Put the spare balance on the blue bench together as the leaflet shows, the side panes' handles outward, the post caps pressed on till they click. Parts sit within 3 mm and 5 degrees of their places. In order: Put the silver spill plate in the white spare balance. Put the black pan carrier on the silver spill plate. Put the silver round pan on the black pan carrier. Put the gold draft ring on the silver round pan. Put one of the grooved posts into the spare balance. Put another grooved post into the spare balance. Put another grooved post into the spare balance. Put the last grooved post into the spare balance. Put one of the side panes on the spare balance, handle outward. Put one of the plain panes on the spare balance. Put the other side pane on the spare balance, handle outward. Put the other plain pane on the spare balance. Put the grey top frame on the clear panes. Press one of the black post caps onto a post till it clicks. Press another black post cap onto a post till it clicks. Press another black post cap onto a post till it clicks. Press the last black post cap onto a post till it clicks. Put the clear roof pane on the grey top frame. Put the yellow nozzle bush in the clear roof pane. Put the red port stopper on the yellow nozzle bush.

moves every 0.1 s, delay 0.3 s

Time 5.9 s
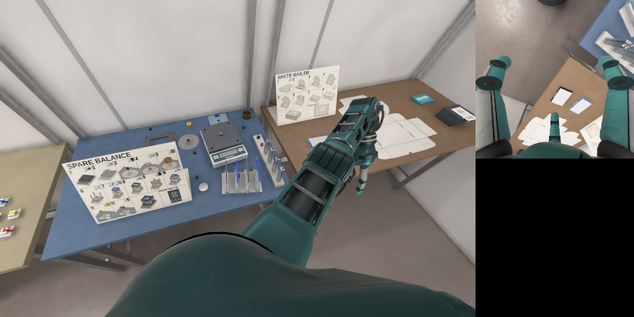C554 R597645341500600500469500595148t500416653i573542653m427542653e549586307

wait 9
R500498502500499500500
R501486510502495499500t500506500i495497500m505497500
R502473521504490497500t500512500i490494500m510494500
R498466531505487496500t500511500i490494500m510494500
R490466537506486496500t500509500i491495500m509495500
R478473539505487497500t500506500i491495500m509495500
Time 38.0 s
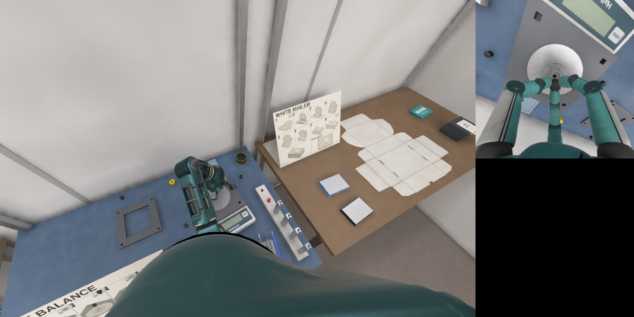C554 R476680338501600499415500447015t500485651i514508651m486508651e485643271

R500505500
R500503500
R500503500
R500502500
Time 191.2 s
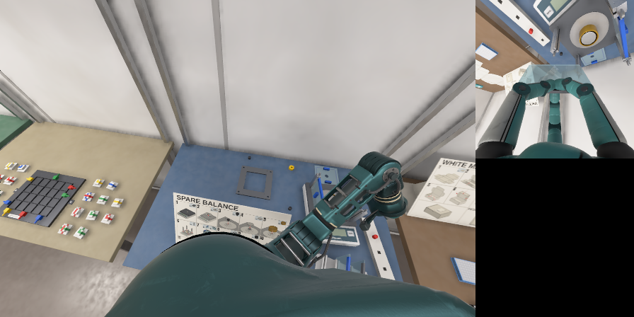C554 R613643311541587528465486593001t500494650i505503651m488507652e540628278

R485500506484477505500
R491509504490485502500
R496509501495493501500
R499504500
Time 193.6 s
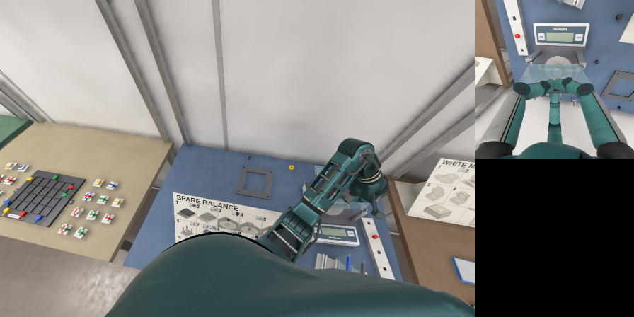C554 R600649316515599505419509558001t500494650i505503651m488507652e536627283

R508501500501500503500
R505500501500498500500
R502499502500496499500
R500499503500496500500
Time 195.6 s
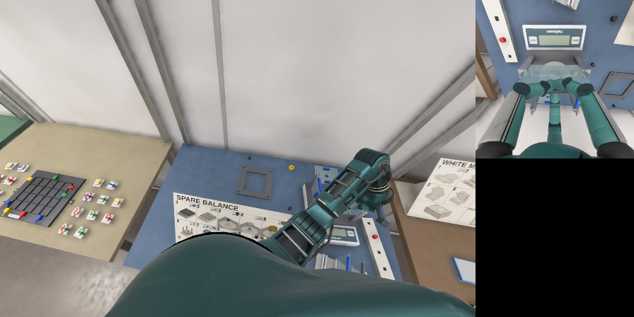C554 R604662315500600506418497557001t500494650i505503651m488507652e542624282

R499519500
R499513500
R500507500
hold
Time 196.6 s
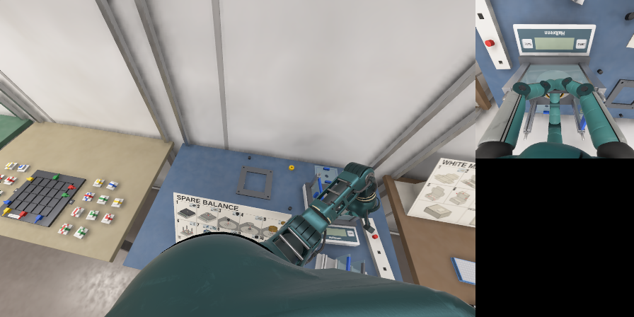C554 R605677315501600506418497557001t500494650i505503651m488507652e540627280

Rt500486504i513508503m494503501
Rt500495502i507504502m496502501
Rt500500501i501501500m499501500
R500498500t500502499
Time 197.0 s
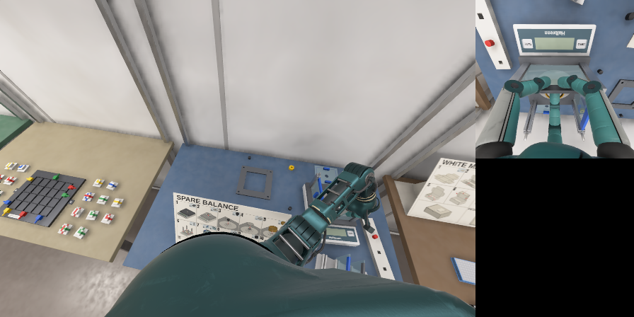C554 R604677315500600506418497557020t500481652i515509652m484509652e540627280

R500489500
R500480500
R500484500
hold
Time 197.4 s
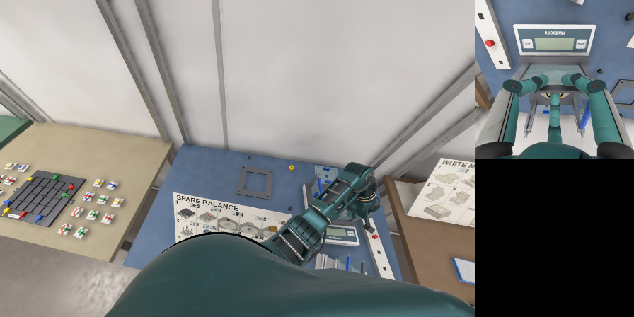C554 R604677315501600506418497557026t500479653i519511652m482510652e540627280

hold
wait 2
R500495483500499500500t500494500i505503500m495503500
R501490465500497500500
R502493452499495500500i504502500
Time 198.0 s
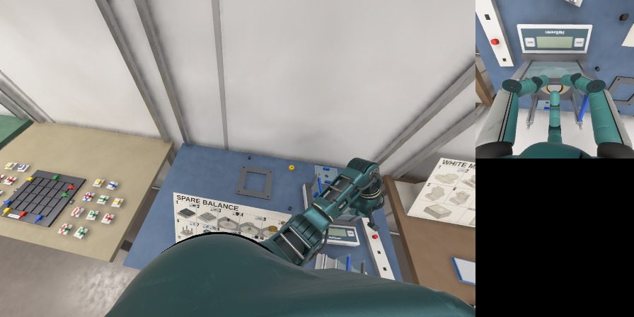C554 R605671315501600506418497557025t500480652i518511652m482510652e540627280

R503498447498494500500
R503503445498494500500
R503506446498494500500
R503510447498494500500
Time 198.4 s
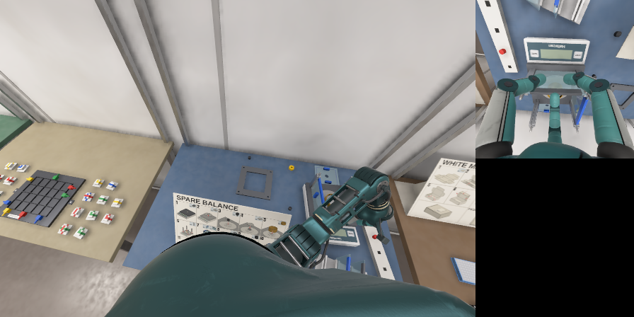C554 R605669303501600506416497554035t500474652i523513652m478513652e539631273

R503512447498494500500
R503515448497495500500
R502518451497495500500
R501523466
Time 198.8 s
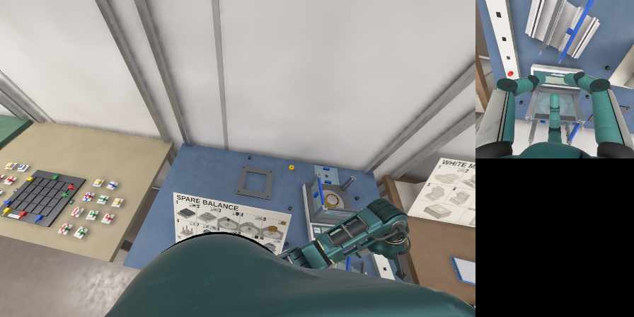C554 R607671280500600504411498546036t500474652i523513652m477513652e535637261

R500524482499498500500
R500516494
hold
hold
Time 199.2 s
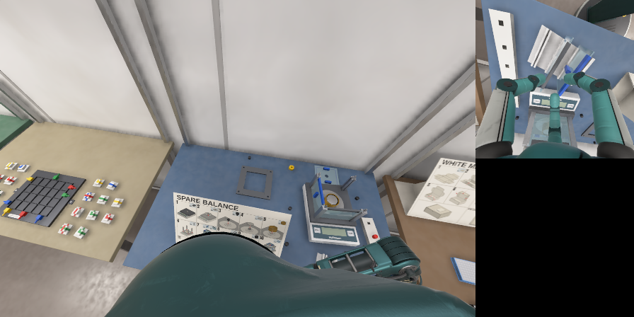C554 R608679261499600501408499540036t500474652i523513652m477513652e531641252

hold
hold
R500508501
R500516501
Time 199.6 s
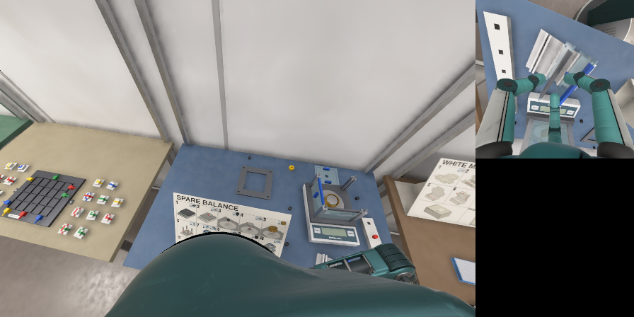C554 R608683259499600500408499539036t500474652i523513652m477513652e529641251

R499518501
R500515501
R500509500
hold
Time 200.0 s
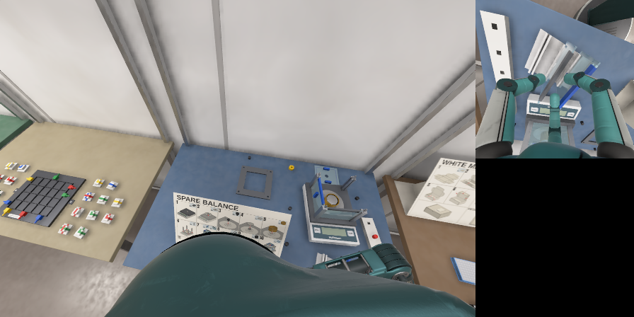C554 R608686259499600500408499539036t500474652i523513652m477513652e529642251

hold
hold
Rt500502500i498499500m502499500
Rt500504500i496498500m504498500
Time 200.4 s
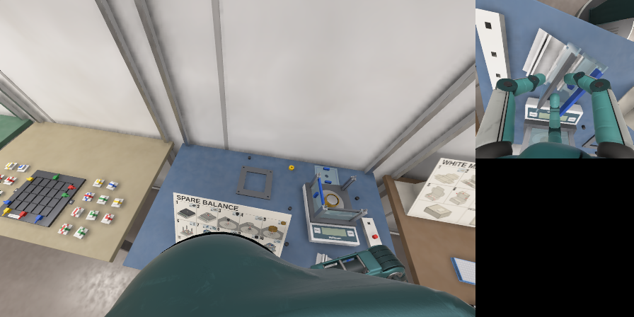C554 R608690259499600500408500539036t500474652i523513652m477513652e528642251

hold
Rt500504500i496498500m504498500
Rt500504500i496498500m504498500
Rt500504500i496498500m504498500
Rt500504500i496498500m504498500
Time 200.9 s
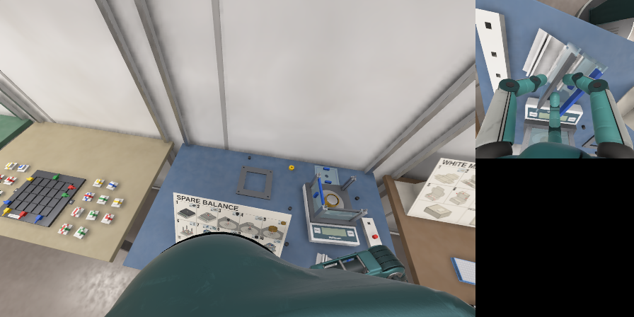C554 R608690259500600500408500539030t500477652i520512652m480512652e528642251

Rt500504500i496498500m504498500
Rt500504500i496498500m504498500
Rt500504500i496498500m504498500
Rt500504500i496498500m504498500
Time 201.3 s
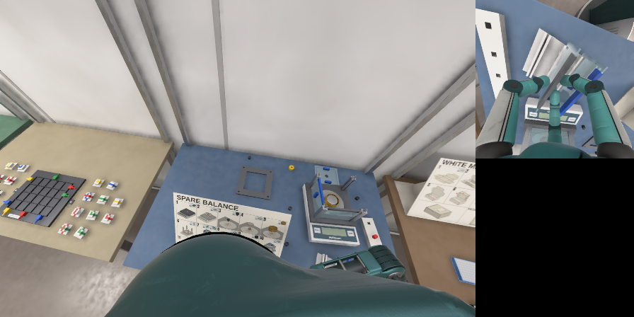C554 R608690259500600500408500539020t500482652i516509652m484509652e528642251

Rt500499500i495497500m504497500
Ri495497500m500500499
Ri494497499m499500499
Ri494497499
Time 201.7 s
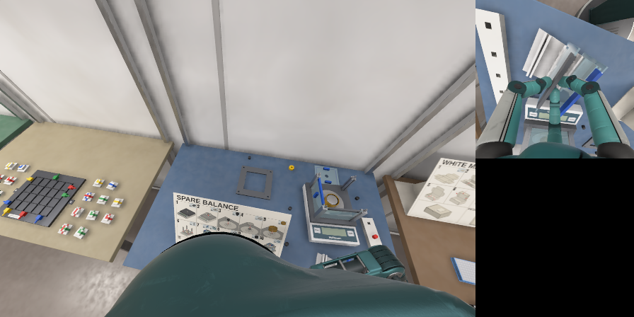C554 R608690259500600500408500539012t500486653i512507653m488507653e528642251

Rt500506498i492495495m508496497
Rt500517492i480489485m520488488
Rt500525485i471483474m530483477
Rt500527483i470483472m528484476
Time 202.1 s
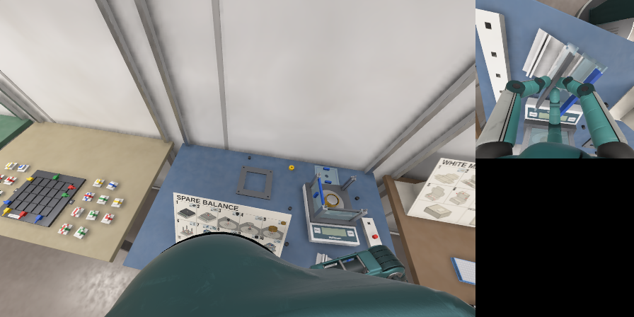C554 R608690259499600500408500539010t500483653i508505654m488507652e528642251

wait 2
R500490500
R500479500
R500468500
R500460500
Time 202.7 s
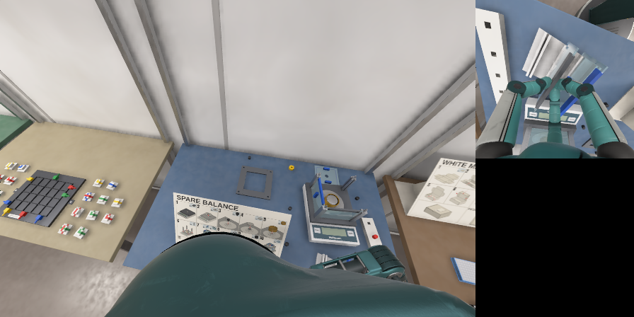C554 R608690259499600500408499539002t500486652i505503651m494503650e528642251

R500456500
R500455501500501500500
R500455506500502500500
R500456513500503500500
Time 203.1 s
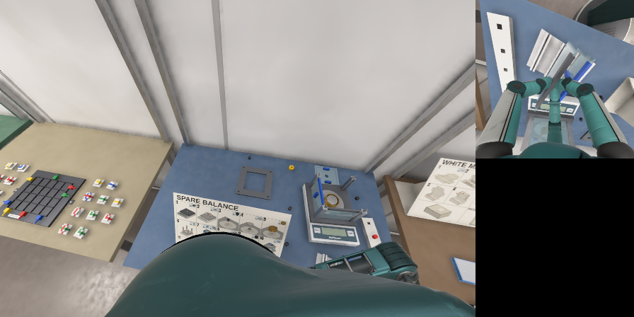C554 R608678259500600500408500539001t500486652i505503651m494503650e530641251

R499463528501507500500
R498470542501510500500
R498477550502510499500
R498481552503510499500
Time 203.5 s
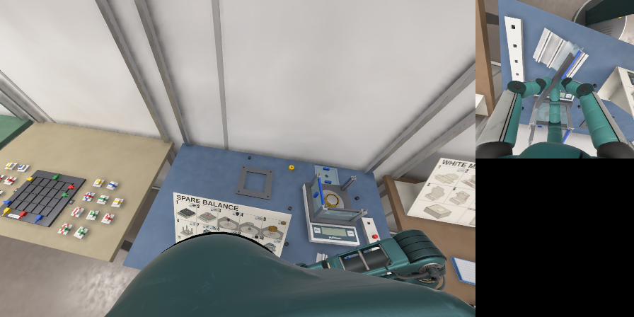C554 R607661261501600500409500541001t500486652i505503651m494503650e537637255

R497483552505509498500
R496484552507508497500
R494486551510507496500
R492487551512507495500
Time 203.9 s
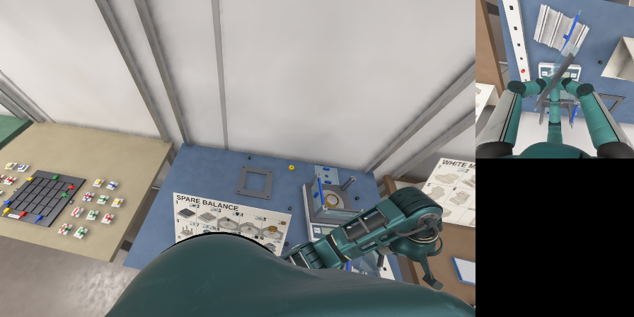C554 R607648281502600503416500555001t500486652i505503651m494503650e543631266

R488490551515506495500
R483493550517505495500
R477498547519504496500
R471503544519504498500
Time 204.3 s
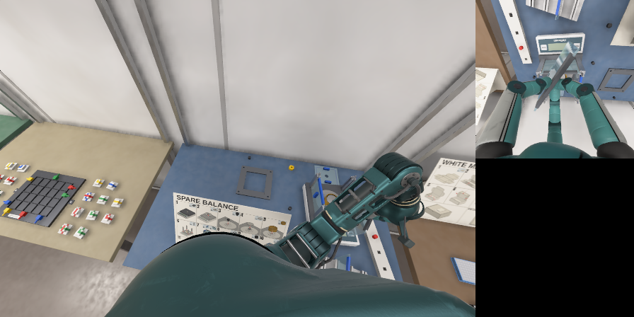C554 R604642304509598516423497564001t500486652i505503651m494503650e543626276

R467509541517505502500
R466514538516506505500
R466521536514509507500
R467526534513512508500
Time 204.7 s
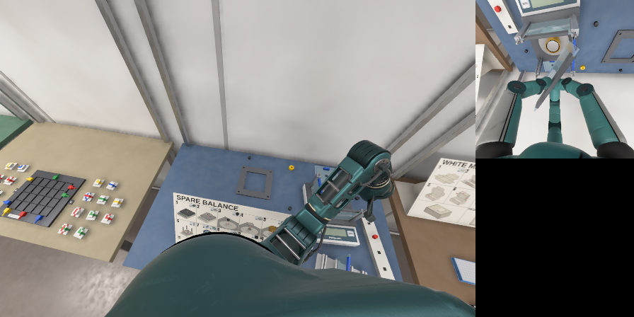C554 R595641325517590540427484566001t500486652i505503651m494503650e536629280

R468531531511516510500
R470534529510519513500
R471536528510524515500
R472537526510528517500
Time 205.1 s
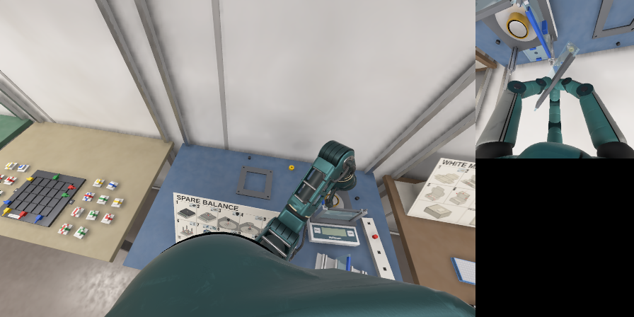C554 R581649341516582556438464570001t500486652i505503651m494503650e527634280

R473534522510530518500
R476529519509532519500
R478523515508533520500
R480518512506533520500
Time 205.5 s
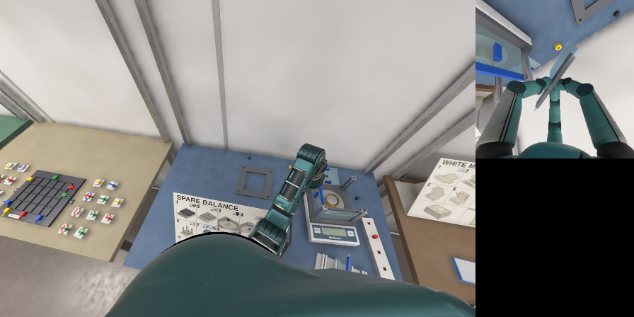C554 R568664354519577561474444579001t500486652i505503651m494503650e520636281

R480514509504533520500
R479510507502533520500
R478507504500533519500t500518488i471483474
R478505502498533519500
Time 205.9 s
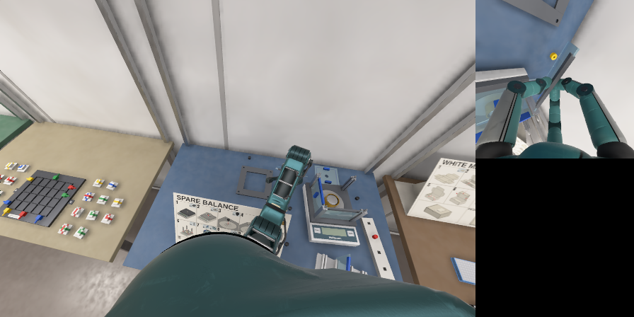C554 R559674360526576560522435573001t500486652i505503651m494503650e518636283

R477502500496533520500t500497504i499499502m499500503
R475497498495533520500
R472493497492532520500t500499503
R469489497490531520500t500504500m503498500
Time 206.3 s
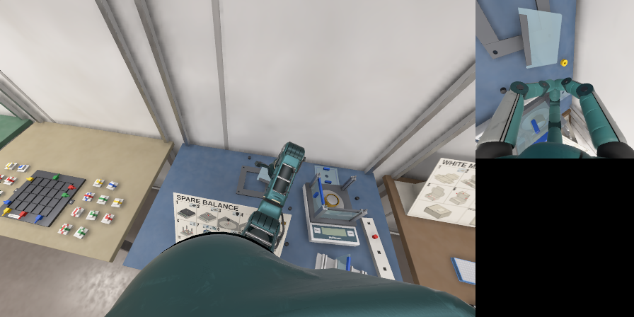C554 R549679362530584545574450545000t500493649i505503651m495503649e517634286

R467483498489529518500t500505500
R478487499493517511500t500504498i493496496m505497497
Rt500504498m506497497
R500500499t500504498m506496497
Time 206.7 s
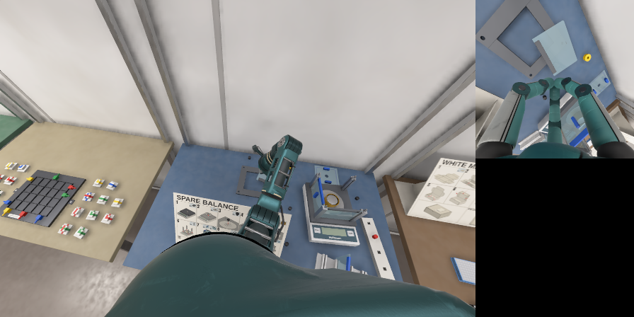C554 R537677361520595522597478507001t500490653i507504654m493504653e517632290

Ri493496496
B500500500
R513503497506495495500t500500499i497498497m502499498
R529507492512488488500t500491499i507504498m493504499
